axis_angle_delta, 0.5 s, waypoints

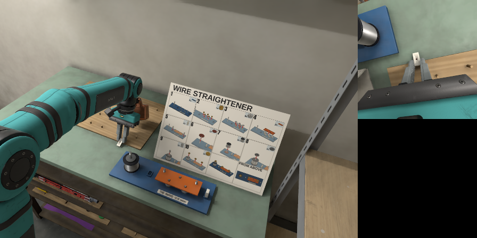R 648 -159 24, -33 14 -93, 39 92 0, 15. Camera -41 -347 763, 74 -4 -67, 1 -100 7

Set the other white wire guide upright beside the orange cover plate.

position: 0.0 0.0 0.8; rotation: -0.35 -0.94 0.00 3.7; gripper: 0.8
